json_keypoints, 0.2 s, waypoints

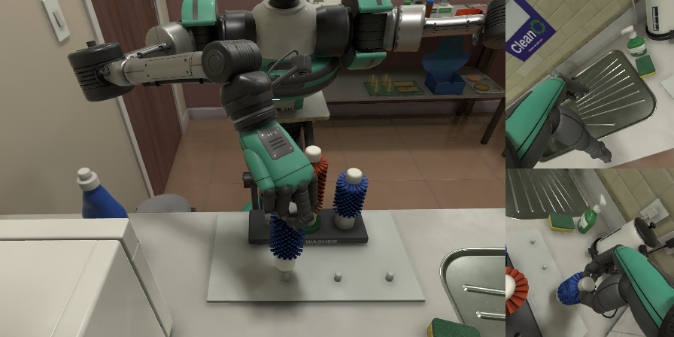R 580 -60 186, -1 0 -100, 86 51 -1, 20, tips 15 29 125, 24 64 126, 6 64 125, -10 41 60, -22 40 54. L 519 354 322, 0 0 -100, -100 0 0, 96, tips 15 12 123, 21 -106 124, 4 -106 125, -13 -107 122, -28 -104 102. Camera 909 -119 546, -76 2 -64, 6 100 -4
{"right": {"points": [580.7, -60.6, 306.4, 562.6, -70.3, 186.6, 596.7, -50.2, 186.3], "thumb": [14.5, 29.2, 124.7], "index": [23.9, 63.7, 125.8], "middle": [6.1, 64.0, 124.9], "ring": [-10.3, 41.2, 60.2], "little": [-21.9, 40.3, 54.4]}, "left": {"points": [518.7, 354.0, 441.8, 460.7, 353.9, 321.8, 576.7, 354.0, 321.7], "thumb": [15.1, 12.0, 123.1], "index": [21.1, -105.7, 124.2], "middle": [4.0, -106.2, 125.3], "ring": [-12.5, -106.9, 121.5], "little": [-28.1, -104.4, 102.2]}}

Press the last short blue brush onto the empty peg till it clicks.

{"right": {"points": [549.6, -66.9, 324.0, 538.0, -73.2, 204.1, 559.0, -60.1, 203.9], "thumb": [16.4, 36.2, 122.7], "index": [23.1, 58.8, 124.6], "middle": [6.1, 62.2, 124.2], "ring": [-10.2, 42.1, 59.6], "little": [-21.6, 40.2, 54.1]}, "left": {"points": [518.1, 353.9, 441.9, 460.2, 353.8, 321.8, 576.2, 353.9, 322.0]}}
